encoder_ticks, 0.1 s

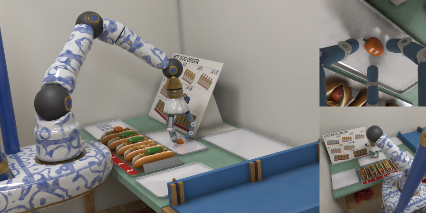R joints -47 49 -50 102 46 51 61, 521 89 29, 0 -1 -100, 9 -100 1, 44, tips 0 -30 147, 26 15 147, -26 15 146. Torso joints 548. Base. Camera -301 -1544 609, 41 88 -24, 89 -44 -9
1513,2606,1483,3214,2577,2634,2741,44,0,-30,147,26,15,147,-26,15,146,548,0,0,2048

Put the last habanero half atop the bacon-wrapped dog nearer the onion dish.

1510,2616,1477,3210,2588,2637,2785,44,0,-30,147,26,15,146,-26,15,146,548,0,0,2048
